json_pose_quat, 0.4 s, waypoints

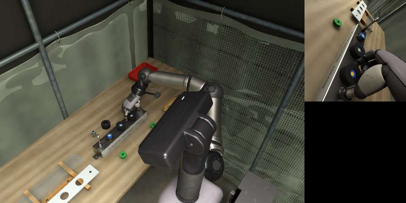R 490 -242 61, -1 -1 -100, 23 97 -2, 36, tips 12 6 104, 12 72 106, 5 37 62, -8 33 55. Base. Camera -101 347 977, 44 -55 -71, -79 -62 -1
{"arm": {"position": [0.490, -0.242, 0.061], "rotation": [0.004, -0.114, -0.993, 0.008], "gripper": 0.036, "thumb": [0.012, 0.006, 0.104], "index": [0.012, 0.072, 0.106], "middle": [0.005, 0.037, 0.062], "ring": [-0.008, 0.033, 0.055]}, "base": [0.000, 0.000, 0.000]}

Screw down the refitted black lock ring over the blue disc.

{"arm": {"position": [0.491, -0.240, 0.061], "rotation": [-0.003, 0.369, -0.929, 0.001], "gripper": 0.035, "index": [0.012, 0.073, 0.106]}}
